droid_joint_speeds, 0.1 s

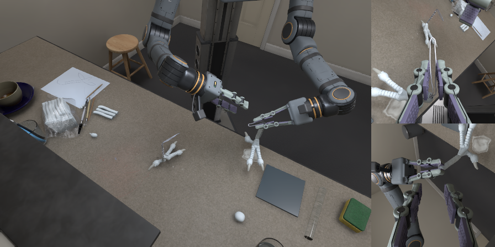R joints 11 26 99 80 -88 45, 507 -151 1062, 18 82 -55, -44 -43 -79, 36. L joints 34 -10 55 51 -97 121, 532 -63 990, -22 -84 -50, -86 -8 51, 10. Torso joints 843. Camera 911 -409 1535, -61 15 -78, 21 98 2

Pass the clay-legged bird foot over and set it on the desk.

[0.00, 0.00, 0.01, -0.01, 0.00, 0.00, 0.66, 0.06, -0.05, -0.47, -0.05, 0.28, -0.33, 1.00, 0.000]
